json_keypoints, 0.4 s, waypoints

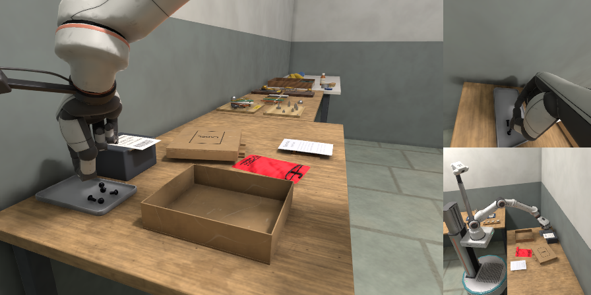R 809 291 49, 6 -1 -100, 93 -36 6, 0, tips 24 56 154, 26 76 157, 9 63 91, -14 60 82, -31 59 74. Base. Camera 303 551 283, 54 -78 -33, -82 -57 1
{"arm": {"points": [802.4, 292.5, 168.4, 799.8, 294.8, 48.1, 818.4, 287.5, 49.2], "thumb": [24.3, 55.7, 154.5], "index": [26.3, 75.5, 156.8], "middle": [9.3, 63.4, 91.2], "ring": [-14.3, 60.2, 81.7], "little": [-31.2, 58.6, 74.2]}, "base": [0.0, 0.0, 0.000]}

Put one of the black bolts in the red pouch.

{"arm": {"points": [746.3, 222.3, 199.9, 740.3, 228.6, 79.8, 757.1, 217.8, 80.0], "thumb": [24.9, 59.4, 152.6], "index": [26.8, 72.5, 155.1], "middle": [9.3, 63.7, 90.1], "ring": [-14.3, 60.6, 80.4], "little": [-30.7, 58.6, 74.1]}, "base": [-0.1, 0.0, 0.000]}
